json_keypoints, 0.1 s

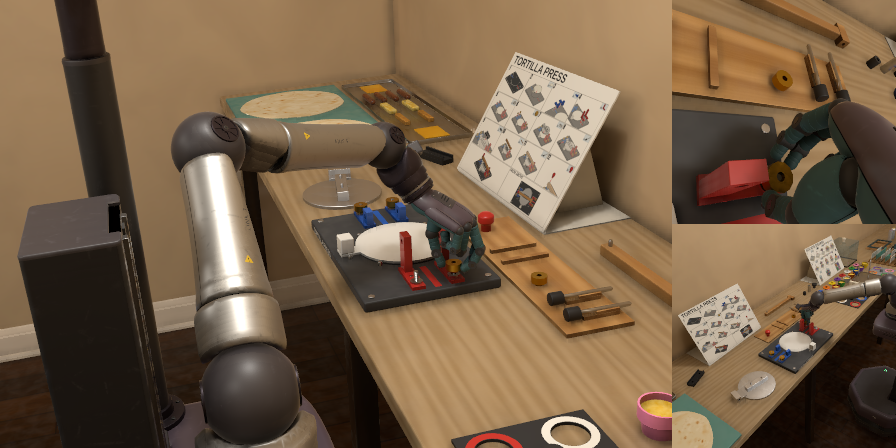R 467 402 53, -1 0 -100, 83 -55 -1, 27, tips 15 26 124, 24 69 125, 6 67 125, -10 40 59, -22 40 54. Base. Camera -12 -822 682, 20 90 -39, 97 -25 -7
{"arm": {"points": [467.8, 401.4, 172.6, 447.5, 414.5, 52.7, 486.6, 388.7, 52.4], "thumb": [14.6, 26.1, 124.1], "index": [23.9, 68.5, 125.1], "middle": [6.1, 67.4, 125.3], "ring": [-9.6, 39.7, 59.0], "little": [-21.6, 39.7, 53.7]}, "base": [0.0, 0.0, 0.000]}

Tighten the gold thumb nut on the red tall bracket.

{"arm": {"points": [467.0, 401.4, 172.4, 441.6, 402.1, 52.5, 490.7, 399.8, 52.2], "thumb": [15.0, 24.8, 124.1], "middle": [6.0, 68.8, 125.4], "ring": [-9.6, 39.7, 60.0], "little": [-21.4, 39.7, 54.8]}}
